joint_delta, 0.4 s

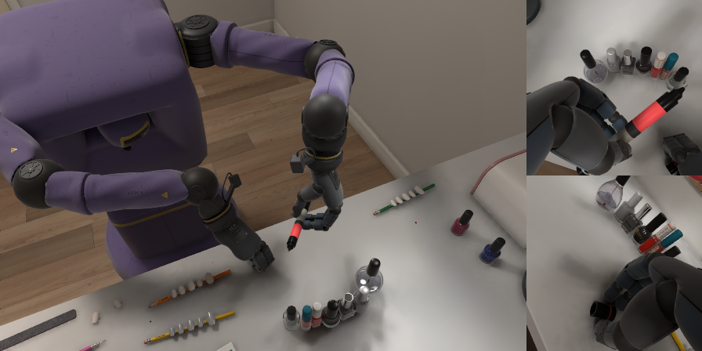R joints 101 -17 -92 56 55 -63 56, 613 193 765, 0 0 -100, 90 44 0, 23, tips 17 23 104, 26 61 106, 7 61 106. L joints 105 52 -71 87 84 -92 85, 639 298 889, -17 -56 -81, -65 -56 52, 9, tips 17 -27 105, 26 -52 106, 7 -52 106. Torso joints 146. Camera 983 118 1474, -61 19 -77, 37 93 -6

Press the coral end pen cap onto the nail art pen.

R498498499496499502498509t499492501i500502501m500502501 L500500500499500500500491t505467484i500523487m500513494
